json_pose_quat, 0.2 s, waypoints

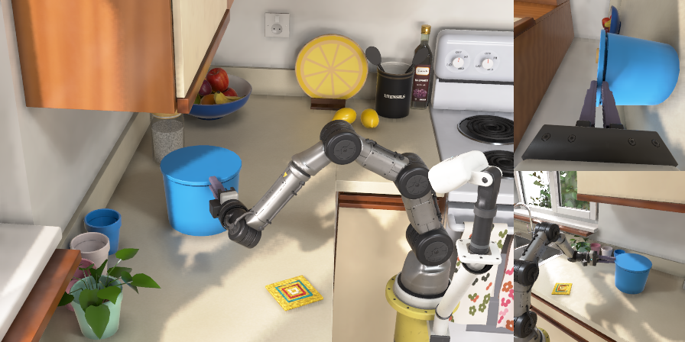R 516 -113 161, 42 -91 0, 0 0 -100, 9. Camera 244 1577 1101, 9 -88 -47, -99 -10 1
{"arm": {"position": [0.516, -0.113, 0.161], "rotation": [0.154, -0.154, 0.692, -0.689], "gripper": 0.009}}

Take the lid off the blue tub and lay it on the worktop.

{"arm": {"position": [0.495, -0.053, 0.186], "rotation": [0.152, -0.150, 0.695, -0.687], "gripper": 0.000}}
